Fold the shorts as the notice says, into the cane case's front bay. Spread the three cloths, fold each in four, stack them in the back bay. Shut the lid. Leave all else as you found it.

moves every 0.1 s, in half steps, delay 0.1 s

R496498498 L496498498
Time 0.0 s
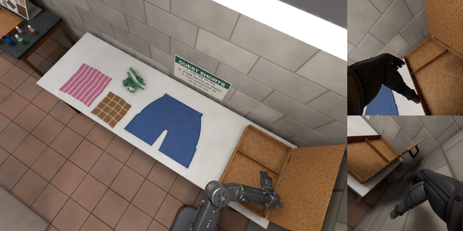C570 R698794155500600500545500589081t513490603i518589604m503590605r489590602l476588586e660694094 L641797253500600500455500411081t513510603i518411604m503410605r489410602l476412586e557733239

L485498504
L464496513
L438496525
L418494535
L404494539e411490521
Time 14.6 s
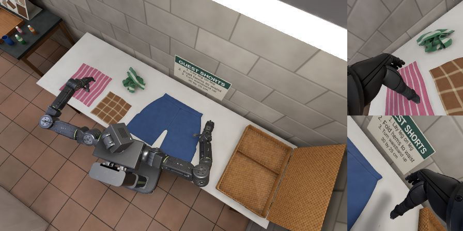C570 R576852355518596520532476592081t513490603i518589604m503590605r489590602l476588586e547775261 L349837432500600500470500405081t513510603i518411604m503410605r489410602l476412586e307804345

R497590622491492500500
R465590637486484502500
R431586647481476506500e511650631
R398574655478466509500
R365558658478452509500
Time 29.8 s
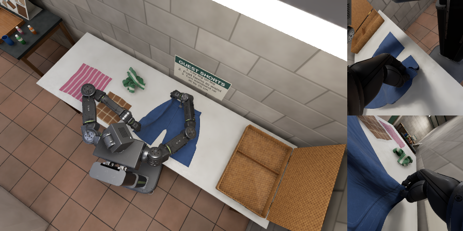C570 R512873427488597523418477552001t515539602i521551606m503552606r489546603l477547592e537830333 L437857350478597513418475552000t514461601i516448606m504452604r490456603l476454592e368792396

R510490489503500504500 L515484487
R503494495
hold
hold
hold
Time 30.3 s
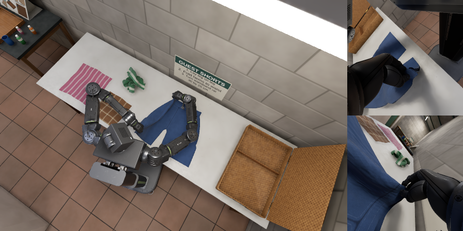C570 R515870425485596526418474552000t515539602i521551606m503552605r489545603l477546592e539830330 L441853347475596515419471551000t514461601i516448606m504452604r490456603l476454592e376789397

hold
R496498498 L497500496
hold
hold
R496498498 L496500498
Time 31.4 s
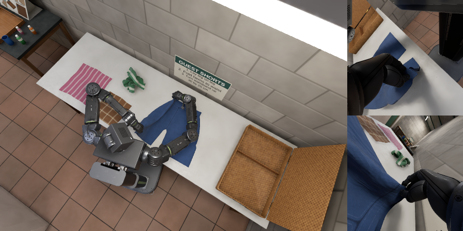C570 R516870424486596525418474552000t515539602i521551606m503552605r489545603l477546592e541831329 L442853346476596515419471551000t514461601i516448606m504452604r490456603l476454592e378789395

B487449501
Lm500508497 B486446501
B486448500
B488455500
Ll500501500 B491466500
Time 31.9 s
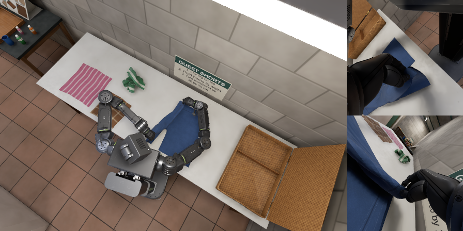C570 R539870410485595526418473551000t515539602i521551606m503552605r489545603l477546592e563831315 L466853332475596516419471551000t514461601i516448606m503452605r490456603l476454592e399789381

Lt503478487 B495481501
hold
hold
hold
hold
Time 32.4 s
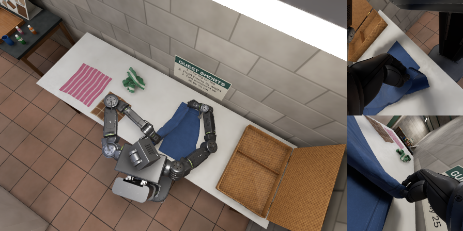C570 R546870405485596526418474551000t515539602i521551606m503552605r489545603l477546592e571830311 L473853327475596515419471551000t515461601i516448606m503453605r490456603l476455592e407789376

hold
hold
hold
hold
hold
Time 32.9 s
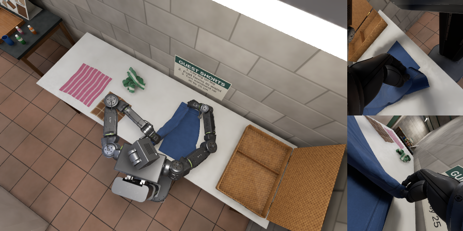C570 R547870405485596526418474551000t515539602i521551606m503552605r489545603l477546592e571831310 L473853327475596515419471551000t515461601i516448606m503453605r490456603l476455592e408789376

hold
hold
hold
hold
hold
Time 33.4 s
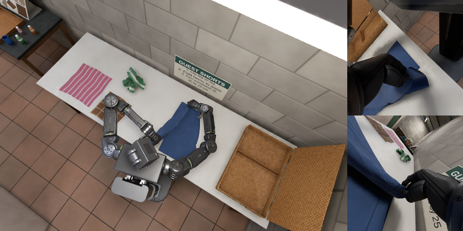C570 R546870405485596526418474551000t515539602i521551606m503552605r489545603l477546592e571831310 L473853327475596515419471551000t515461601i516448606m503453605r490456603l476455592e407789376

hold
R496498498
R494498499 B500498500
R490498502 B499497500
R489498504 B499495500
R487498503 B499494500
R484498505 B499493500
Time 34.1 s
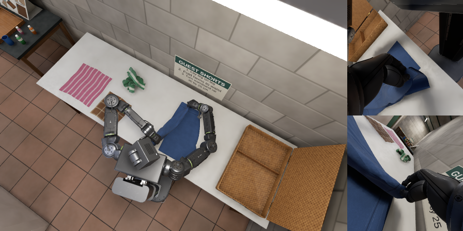C570 R546870405485596526418474551000t515539602i521551606m503552605r489545603l477546592e571831310 L474853326475596515419471551000t515461601i516448606m503453605r490456603l476455592e408789376

R483498507 B498492500
R478498509 B498490500
R475496510 B498489500
R474498512 B498488500
R471498513 B497487499
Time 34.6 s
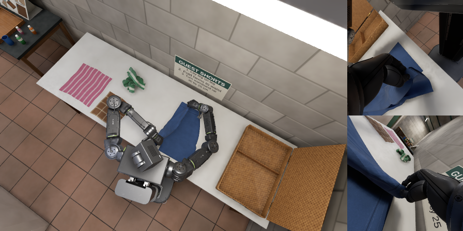C570 R547870405485596526418474551000t515539602i521551606m503552605r489545603l477546592e574831310 L479853324475596515419471551000t515461601i516448606m503453605r490456603l476455592e413789374

R469498513 B497486499
R466498514 B497485500
R466498514 B497485500
R465498516 B497484500
R462496517 B497484500
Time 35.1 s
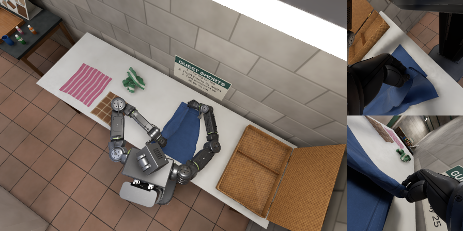C570 R547871405485596526418474551000t515539602i521551606m503552605r489545603l477546592e577831310 L486853320475596515419471551000t515461601i516448606m503453605r490456603l476455592e419789370

R462498517 B497483500
R462498517 B497483500
R462498517 B497483500
R461498516 B497483500
R461498516 B497483499
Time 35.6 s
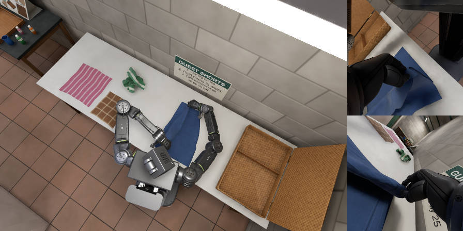C570 R547870405485596526418474551000t515539602i521551606m503552605r489545603l477546592e581831310 L494853316475596515419471551000t515461601i516448606m503453605r490456603l476455592e427789366

R462496517 B497483500
R462496517e476492526 B496484500
R463498515 B497485500
R464498513 B497485499
R466498514 B497485500
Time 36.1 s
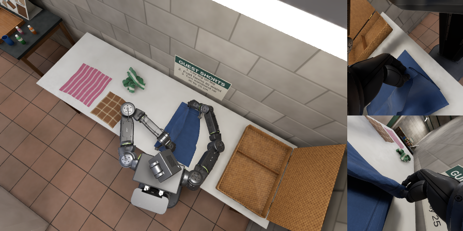C570 R547870405485596526418474551000t515539602i521551606m503552605r489545603l477546592e584831311 L501853312475596515419471551000t515461601i516448606m503453605r490456603l476455592e435789362

R470498516 B497486500
R471496513 B498488500
R472498511 B498489500
R475498510 B498489500
R476498508 B498490500
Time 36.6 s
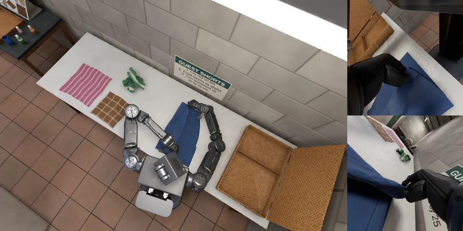C570 R547870405485596526418474551000t515539602i521551606m503552605r489545603l477546592e586830311 L507853309475596515419471551000t515461601i516448606m503453605r490456603l476455592e442789358

R481498506 B498492500
R484498505 B499493500
R484498505 B499494500
R487498503 B499496500
R493498501 B499498500
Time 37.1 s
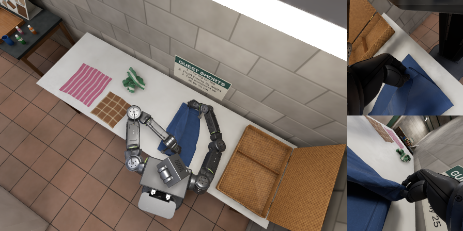C570 R547870405485596526418474551000t515539602i521551606m503552605r489545603l477546592e586830311 L511853307475596515419471551000t515461601i516448606m503453605r490456603l476455592e446789356

hold
hold
hold
hold
hold
hold
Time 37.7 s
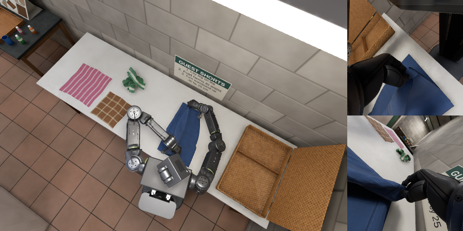C570 R547870405485596526418474551000t515539602i521551606m503552605r489545603l477546592e586830311 L511853307475596515419471551000t515461601i516448606m503453605r490456603l476455592e446789356

hold
R504502496502500501500 L508508493503500504500
R512508495504500502500 L520518487504500506500
R520514492506502505500 L532530480506500510500
R525520490508502506500 L538536477507500513500
R527522491509502509500 L541542476509500513500
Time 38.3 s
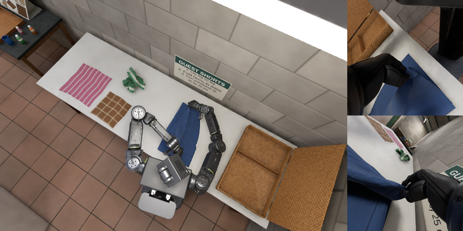C570 R549872405484595528419471551000t515539602i521551606m503552605r489545603l477546592e587831310 L515857305471594518420466550000t515461601i516448606m503453605r490456603l476455592e452790356

R525522490510500507500 L541544476509500513500
R524522492510500507500 L538548478510500512500
R521524493508502506500 L533548478510500512500
R521526495507502508500 L532550480510500512500
R518526496507502508500 L530552479507500513500t502478487
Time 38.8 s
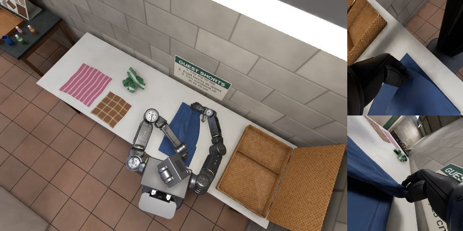C570 R554877404479592534421463550000t515539602i521551606m503552605r489545603l477546592e588837306 L523867300462589524424455548000t515461601i516448606m503453605r490456603l476455592e472794353

R516526495507500508500 L529554481508500511500e559546480
R515526496508500506500 L527556482508500511500e548562479
R515526496508500506500 L527556482508500511500e542576478
R513528497507502508500 L526556484508500511500e537580476
R511528496507502508500 L524556483506500510500e531578473
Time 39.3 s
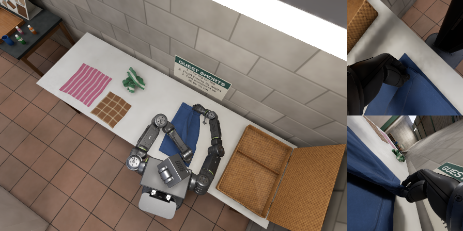C570 R558884403474588539424456548000t515539602i521551606m503552605r489545603l477546592e587841304 L529879297454584529429445545000t515461601i516448606m503453605r490456603l476455592e485805348

R509528496507502508500 L523554485506500510500e528574471
R507524495506502505500 L518546487507500508500e522562473
R504518496 L513534488506500505500e515548479
R502508496504500502500 L505520494
R499502497502500501500
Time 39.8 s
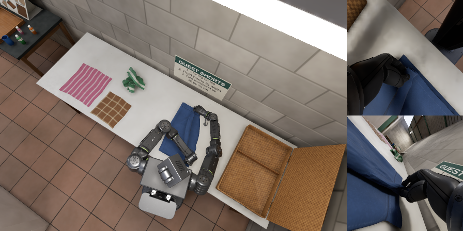C570 R560889403470585543427451547000t515539602i521551606m503552605r489545603l477546592e583844304 L534889295448579533433438542000t515461601i516448606m503453605r490456603l476455592e491819343

hold
Lr500501500
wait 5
R501498494 L495498488e499510497
R505498489t502523487 L492498480e498520495
R505498489t500513493i496488495m501495497r500504500l499505501 L492498480t501488493i501515494m500501498r499494500l500495501e496522496
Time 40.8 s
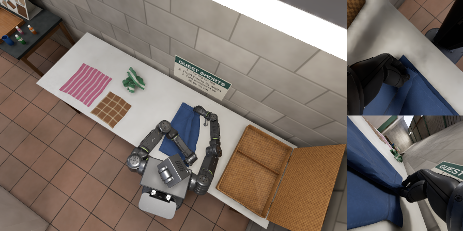C570 R560889403470585544427450546000t515539602i521551606m503552605r489545603l477546592e583844304 L534890294448579533433439542000t515461601i516448606m503453605r490457603l476455592e492821342

R504496493t498492501i498502499m501505499r500513500l499512501 Lt499508501i502500498m500491500r500488501l499488501e495518497
Rt498477503i498511500m501511500r500517500l500516500 Lt498523503i502490499m500485500r500480500l500481500
Rt498475503i499513500m500512500r501512500 Lt498525503i501487500m500486501r500485500l501487500
Rt499481501i499511500r501509500l501508499 Lt499519502i500488501m500491501r500491499l501492499
Rt500492500i499504500m500503500l501505500 Lt500508500i500495500r500496499l501495499
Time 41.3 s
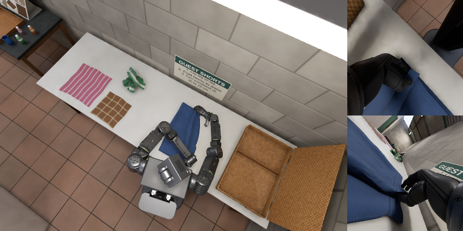C570 R561889402470585544427450546027t513521604i518560606m504561605r489560603l476561592e585844303 L533890292448579533433439542026t513478604i518440605m503440605r489440603l476438592e491825341

Rt500499500 Lt500502500i500499500
Rl500502500
Lt500499500
hold
L498498499
hold
R496496498 L498496499
hold
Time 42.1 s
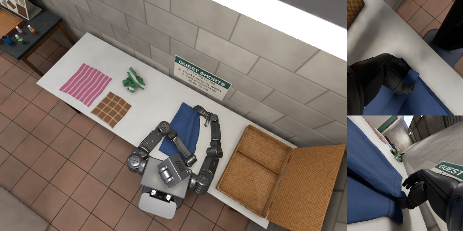C570 R561889402470585544427450546037t513515604i517564606m504565605r490565603l477566592e585844303 L533890292448579533433438542037t513485604i518436605m503436605r489436602l477434591e491824341

hold
R497496496 L498496499
hold
R499496497
L496498498
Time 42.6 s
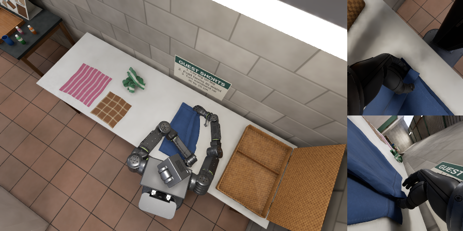C570 R561889402470585544427450546037t513515604i517564606m504565605r490565603l477566592e585845303 L533889292448579533433438542037t513485604i518436605m503436605r489436602l477434591e491824341

L496496498
R496496498
hold
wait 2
R491496500496500494500 L495498502495500493500
R486494502490500488500 L488496505489500486500e452522521
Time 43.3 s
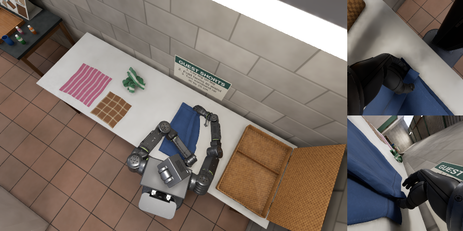C570 R561889402470585544427450546037t513515604i517564606m504565605r490565603l477566592e585844303 L533889292448579533433438542037t513485604i518436605m503436605r489436602l477434591e491824341

R479492507486498479500 L479496510483500476500e419540529
R476494508481498475500 L475498514480500468500e399550528
R473494509478498471500 L475498514479500465500e393542527
R477494506478500471500 L476498513479500465500
R480494504479500470500 L481498511478500464500
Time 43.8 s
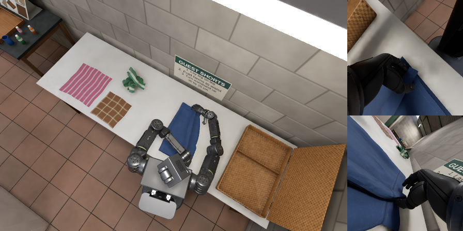C570 R558888403482592534420466550037t512515604i517564606m504564605r490565603l477566592e584840307 L530889294463590523424457548037t513485604i518436605m503436605r489436602l477434591e475831347

R484496501479500470500 L485498508478500462500
R487498500478500471500 L488502505478500462500
R487500498478500471500 L489504504478500462500
R490504497478500471500 L490510502478500464500
R490506497478500471500 L492512503478500464500
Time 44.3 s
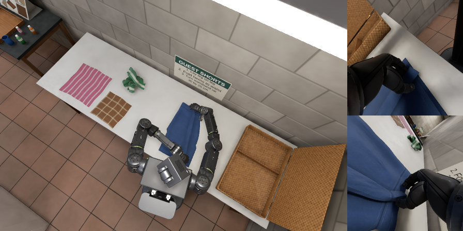C570 R555888404502598518416492553037t512515604i517564606m504564605r490565603l477566592e580832313 L528889295489599507416487553037t513485604i518436605m503436605r489436602l477434591e454836349

R493508496478500471500 L495512502478500464500
R493506496478500471500 L495510502479500465500
R499504493484500479500 L501508498484500474500
R508502488491500487500 L509504491490500484500
R526500479 L525502481
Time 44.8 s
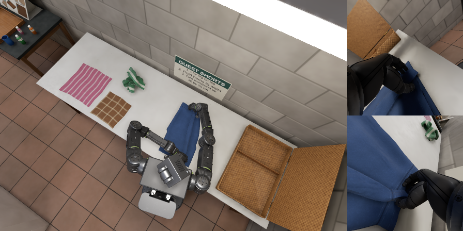C570 R555890404522597503417518553037t512515604i517564606m504564605r490565603l477566592e567825320 L528891296515599491417517553037t513485604i518436605m503436605r489436602l477434591e438840346

R540500473 L540500473
R549500464 L552500468
R553498461e574506472 L555498465
R550498462e568502471 L553498466
R548498466 L550498467
